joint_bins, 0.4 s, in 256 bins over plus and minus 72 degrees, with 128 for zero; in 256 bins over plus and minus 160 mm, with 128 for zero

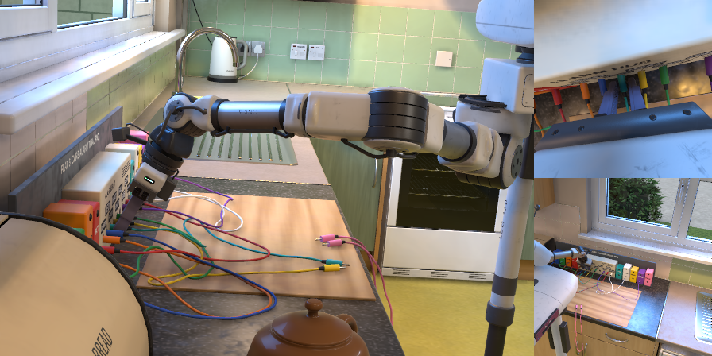R joints -54 106 98 90 92 60 -40, 893 86 60, 47 0 -88, 0 -100 0, 19. Torso joints 630. Base. Camera 705 1407 456, -4 -97 -22, -100 3 7

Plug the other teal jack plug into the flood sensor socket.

121 132 123 137 124 130 129 43 128 128 128 128
